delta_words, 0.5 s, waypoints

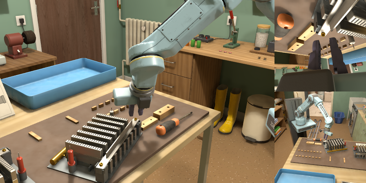R 7 375 722, -9 93 36, -97 0 -23, 17. Base. Camera 476, 0 40 92, 100 -1 0

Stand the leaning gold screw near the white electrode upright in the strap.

R left 4 down 22 away 6 cw 5 B500500500
